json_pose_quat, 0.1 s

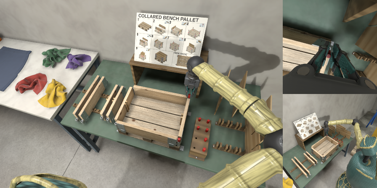R 728 -455 203, 1 0 -100, -33 -94 0, 13. Base. Camera 87 -257 1062, 60 9 -79, 1 -99 -11
{"arm": {"position": [0.728, -0.455, 0.203], "rotation": [0.002, -0.986, 0.167, -0.002], "gripper": 0.013}, "base": [0.000, 0.000, 0.000]}

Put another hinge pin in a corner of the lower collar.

{"arm": {"position": [0.728, -0.455, 0.194], "gripper": 0.000}}
